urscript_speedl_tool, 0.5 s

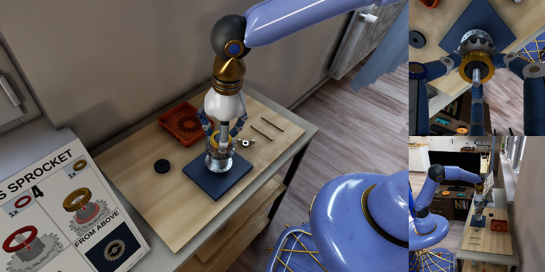R 52 486 428, 0 100 -1, 85 0 -52, 48, tips 0 -32 147, 28 16 147, -27 17 146. Camera 635, 2 75 66, 100 -2 0

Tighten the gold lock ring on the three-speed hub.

speedl(in_tool([-0.001, 0.000, 0.002, 0.01, -0.01, 1.86]), a=5)
rq_move(201)
set_thumb([0.000, 0.017, -0.006])
set_index([-0.021, -0.011, -0.010])
set_middle([0.021, -0.013, -0.008])
